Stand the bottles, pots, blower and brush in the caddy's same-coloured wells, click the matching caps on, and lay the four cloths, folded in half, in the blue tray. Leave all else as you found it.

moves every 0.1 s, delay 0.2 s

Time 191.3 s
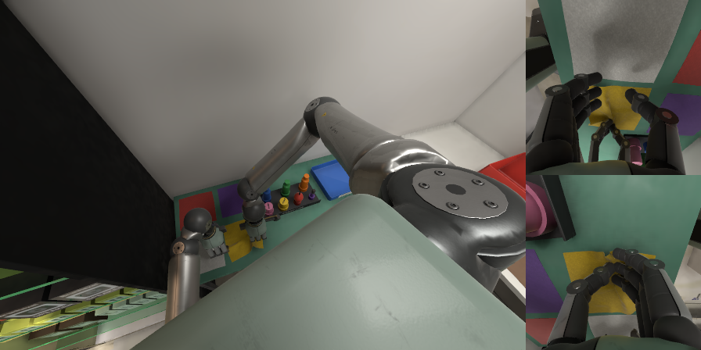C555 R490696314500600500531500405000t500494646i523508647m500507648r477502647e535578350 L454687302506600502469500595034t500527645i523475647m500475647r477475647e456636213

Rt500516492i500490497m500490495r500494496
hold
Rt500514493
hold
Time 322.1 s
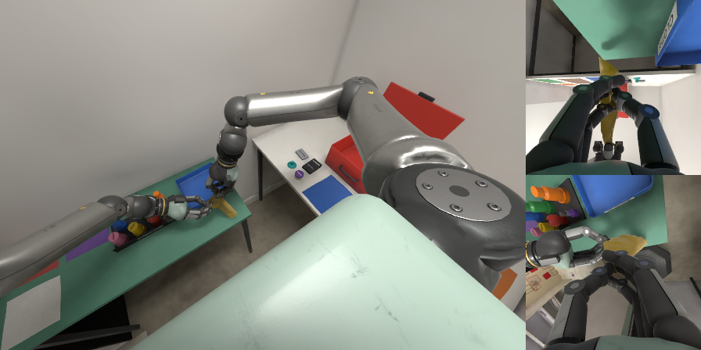C555 R459644334467594489589534529000t500493645i523494643m500508649r477494644e555567351 L443670332577557527470495595000t500503645i523507644m500489649r477503644e380583247

R501501501498509499500e498500500 L498495497500497505500
R500501501498511499500 L498494497499496505500
R500501502498512500500 L497494497499496506500
R501502502498512500500 L497494497499496506500
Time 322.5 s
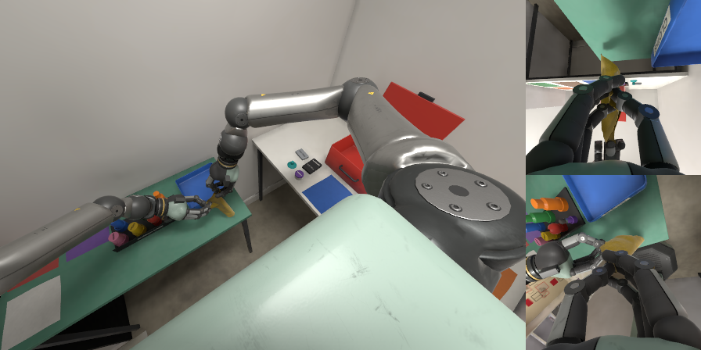C555 R459645335467594491592534518000t500493645i523494643m500508649r477494644e555567351 L442669331573562530467493594000t500503645i523507644m500489649r477503644e378581245

R501502502498512499500 L498494497499496506500
R500502501498512499500 L497494497499496507500
R500501501499512499500 L497494497499496507500
R501501502499512499500 L498494497499496506500
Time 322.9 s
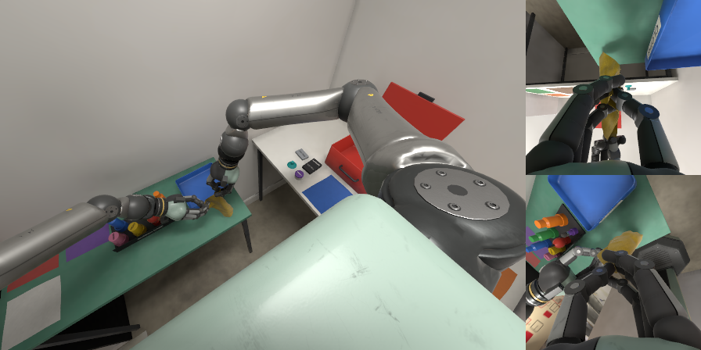C555 R459646337467594494594533499000t500493645i523494643m500508649r477494644e555568351 L440667330564569533461492592000t500503645i523507644m500489649r477503644e375578242

R501501502498511500500 L498494497499495506500
R501502502498512500500 L497494497500495506500
R501502502498512499500 L498494497500496506500e497490501
R500502501498512499500 L498494497499496506500e499490505
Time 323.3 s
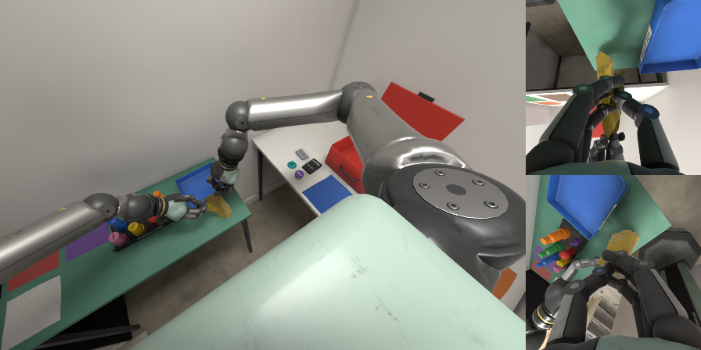C555 R459647338467594497593533484000t500493645i523494643m500508649r477494644e555569351 L439665330556574536457489589000t500503645i523507644m500489649r477503644e373575241

R500502502498512500500 L497494498498496507500e500492505
R500502502498512500500 L498494498498496507500
R500502502499512500500 L499492498498496507500
R499502502499512500500 L498492498498496507500
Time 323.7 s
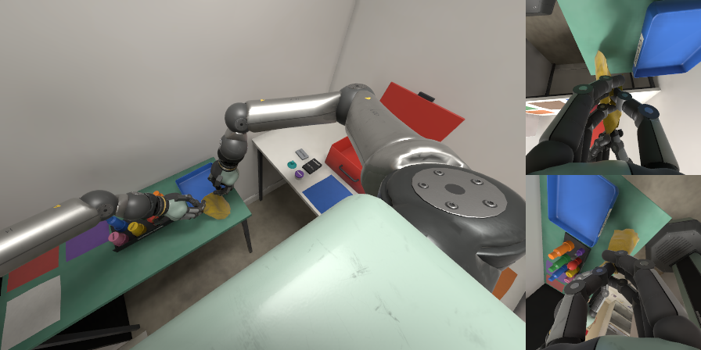C555 R460648339467594501588531464000t500493645i523494643m500508649r477494644e555570351 L437662329545581539452486586000t500503645i523507644m500489649r477503644e372571241

R499502501498511500500e496498501 L498493498498497508500
R499502501498511500500 L498493498497497508500
R499501502499512500500 L498493498497496507500
R500502502499512500500 L499492499498496507500
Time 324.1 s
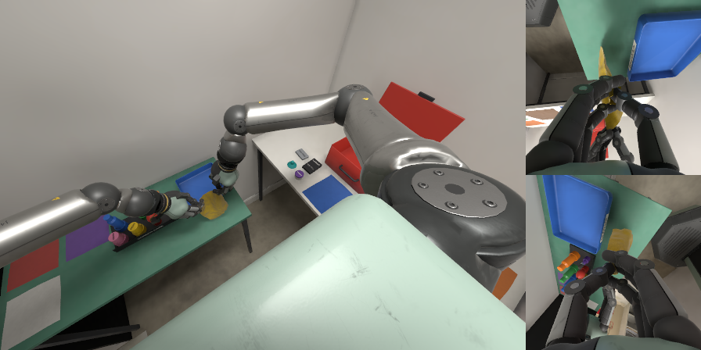C555 R459649341468595504580530448000t500494645i523494643m500508649r477494644e554571351 L436659328534586538449483584000t500503645i523507644m500489649r477503644e372568244

R499502502499512500500 L499492499498496508500
R499502502498512500500 L498493499498496508500
R499502501498512500500 L498493498497496508500
R500502501499512500500 L498493498497496508500
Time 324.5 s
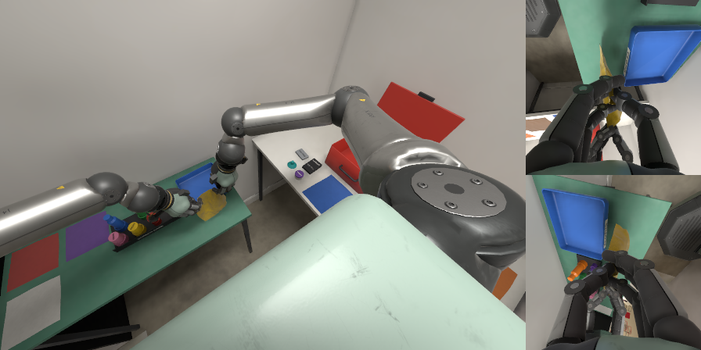C555 R458651342469595508569528434000t500494645i523494643m500508649r477494644e552572351 L435656328521590537446480581000t500503645i523507644m500489649r477503644e374564248

R499502502499512500500 L498492499498497507500
R499502501499510500500 L498493498498497506500
R499501501499509500500 L498494498498497506500
R500500500499507500500 L499496499499497505500
